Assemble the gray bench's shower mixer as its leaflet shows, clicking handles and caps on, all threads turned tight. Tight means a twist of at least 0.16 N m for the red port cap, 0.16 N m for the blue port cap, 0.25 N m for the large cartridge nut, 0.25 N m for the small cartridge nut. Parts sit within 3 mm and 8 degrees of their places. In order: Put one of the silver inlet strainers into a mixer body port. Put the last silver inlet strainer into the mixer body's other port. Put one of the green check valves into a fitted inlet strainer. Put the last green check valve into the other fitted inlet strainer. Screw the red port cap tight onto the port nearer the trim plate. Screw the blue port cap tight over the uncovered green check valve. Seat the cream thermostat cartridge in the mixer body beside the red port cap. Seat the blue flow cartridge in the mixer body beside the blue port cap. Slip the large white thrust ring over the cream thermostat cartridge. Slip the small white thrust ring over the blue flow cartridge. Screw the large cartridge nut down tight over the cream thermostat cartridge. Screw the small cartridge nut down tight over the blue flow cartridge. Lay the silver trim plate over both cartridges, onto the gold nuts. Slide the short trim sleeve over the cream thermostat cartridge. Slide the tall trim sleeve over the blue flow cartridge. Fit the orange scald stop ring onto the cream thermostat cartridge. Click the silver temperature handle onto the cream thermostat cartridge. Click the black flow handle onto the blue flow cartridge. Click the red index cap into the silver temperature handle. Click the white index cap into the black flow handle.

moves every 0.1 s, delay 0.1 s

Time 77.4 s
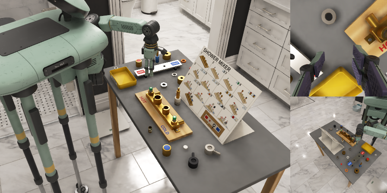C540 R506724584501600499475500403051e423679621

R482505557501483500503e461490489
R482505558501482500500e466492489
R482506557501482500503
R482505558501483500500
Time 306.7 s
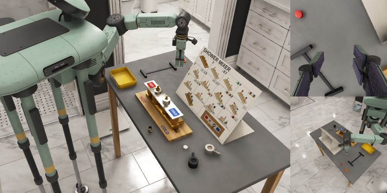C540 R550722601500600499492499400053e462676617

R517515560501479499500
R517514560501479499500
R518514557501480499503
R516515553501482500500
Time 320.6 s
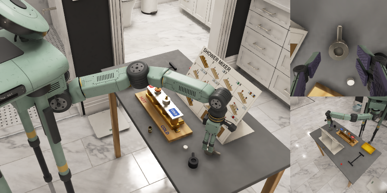C540 R572736460500600500450500414065e494680506

hold
hold
R500505499500500500495
R500511499500500500490
R500519499
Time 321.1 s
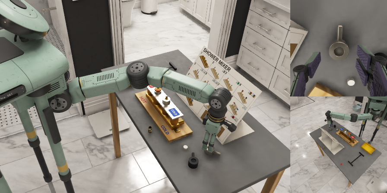C540 R572738460500600500450500414064e494681506

R501522500500500500491
R500520500
R500515500
R500507500
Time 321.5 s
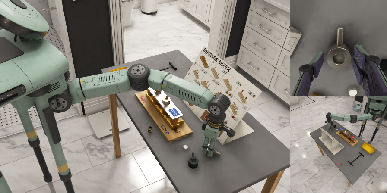C540 R572746460500600500450500414052e494685507

hold
hold
R500500500500500500460
R500500500500500500460
R500500500500500500460
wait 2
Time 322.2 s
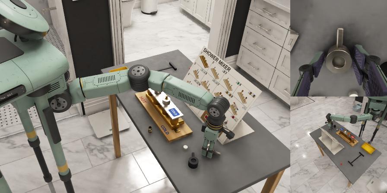C540 R572747460500600500450500414052e494685507

R500500500500500500460
R500500500500500500460
R500500500500500500490
R500500500500500500490
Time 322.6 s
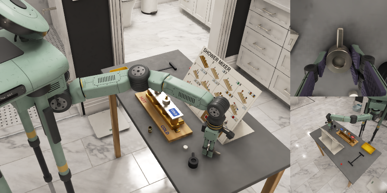C540 R572747460500600500450500414041e494685507

R500500500500500500490
hold
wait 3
R500492500
R500482500
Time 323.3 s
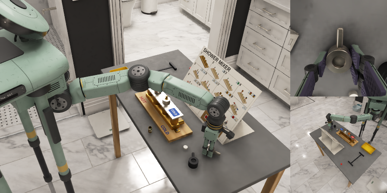C540 R572747460500600500450500414040e494685507

R498466502500502500500
R495454506500505500500
R489448515500512500500
R482451524500519501500
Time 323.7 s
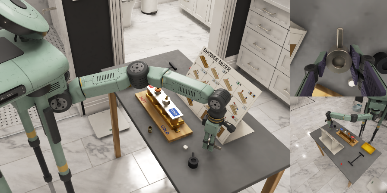C540 R571735461500600500447500415040e493679508

R474461534500528501500
R469472540500533501500
R466479545500537501500
R466482545500538501500
